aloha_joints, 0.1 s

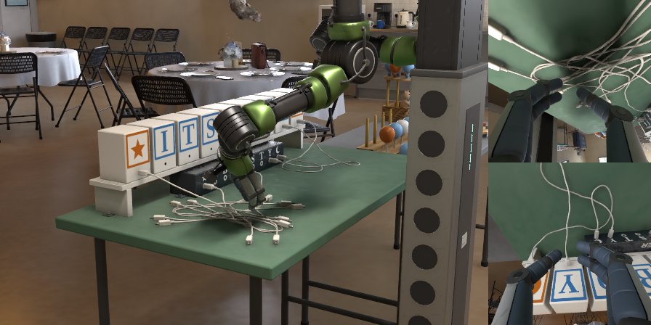R joints 2 -21 120 -39 -84 -88, 381 -298 992, 26 0 -97, 0 100 0, 22, tips 0 -20 146, 12 19 146, -12 19 147. L joints 68 -12 88 46 -104 91, 228 354 868, -8 -42 -90, 87 -47 14, 21, tips 0 19 145, 12 -19 147, -12 -19 146. Torso joints 813. Base. Camera -579 1659 1328, 52 -82 -24, -85 -53 -1
[1.191, -0.212, 1.535, 0.795, -1.809, 1.586, 0.17, 0.000, 0.019, 0.145, 0.012, -0.019, 0.147, -0.012, -0.019, 0.146, 0.035, -0.373, 2.103, -0.687, -1.471, -1.533, 0.17, 0.000, -0.020, 0.146, 0.012, 0.019, 0.146, -0.012, 0.019, 0.147, 0.813, 0.000, 0.000, 0.000]

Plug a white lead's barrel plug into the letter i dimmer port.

[0.961, -0.192, 1.559, 0.685, -1.877, 1.395, 0.17, 0.000, 0.019, 0.145, 0.012, -0.019, 0.147, -0.012, -0.019, 0.147, 0.035, -0.373, 2.103, -0.687, -1.470, -1.533, 0.17, 0.000, -0.020, 0.146, 0.012, 0.019, 0.146, -0.012, 0.019, 0.147, 0.813, 0.000, 0.000, -0.001]
